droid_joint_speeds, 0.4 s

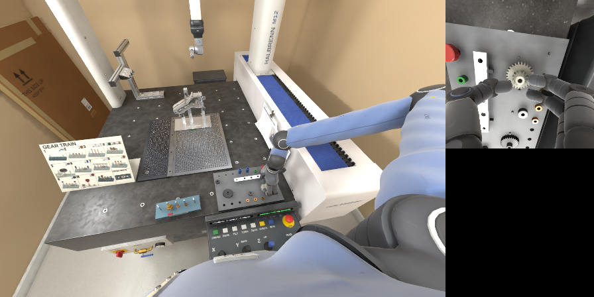R joints 82 65 -122 124 -58 -23 -33, 480 -390 35, 0 1 -100, -100 6 0, 25, tips 0 -25 158, 15 23 160, -15 23 160. Torso joints 923. Base. Camera 131 -32 873, 63 -18 -75, -28 -96 0

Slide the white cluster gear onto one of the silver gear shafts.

[0.00, 0.00, 0.00, 0.00, 0.00, 0.00, 0.00, 0.91, 0.000, 0.016, 0.001, 0.000, -0.018, -0.001, 0.000, -0.015, 0.000, 0.000, 0.000, 0.000, 0.000]
